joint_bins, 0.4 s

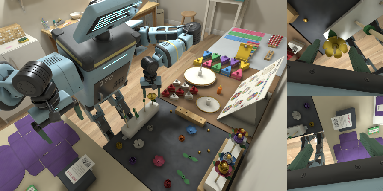R joints 26 111 27 123 -56 101 -139, 321 -381 364, 0 0 -100, 0 -100 0, 110. L joints 122 30 -103 138 -92 80 -124, 300 100 136, 1 1 -100, -78 -62 -2, 68. Torso joints 432. Base. Camera 772 -450 819, -51 52 -68, 76 65 -7

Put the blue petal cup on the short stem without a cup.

128 129 129 127 129 128 128 255 142 132 138 118 151 133 128 158 127 128 128 128
